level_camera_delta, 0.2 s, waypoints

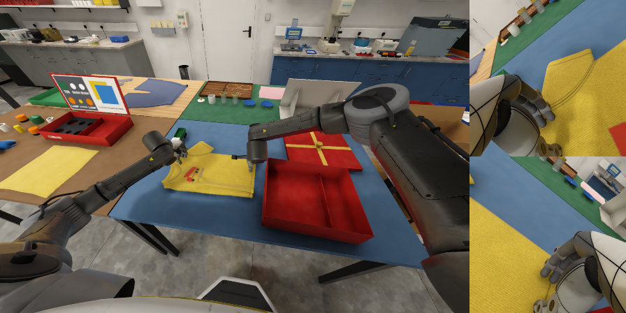R 82 609 520, 0 100 0, 14 0 99, 33, tips 15 26 134, 25 76 135, 6 76 135, -11 76 131. L -280 610 573, 0 100 0, -15 0 -99, 33, tips 14 -26 134, 25 -75 135, 6 -75 135, -11 -76 132. Base. Head 9 46. Camera 627, 0 72 69, 100 0 0

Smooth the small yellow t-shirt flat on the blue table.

R500503500500500500501t500500500i500500500m500500500r500500500 L500505499499500500501t500500500i500499501m501498501r500500500 B500500500 E500500
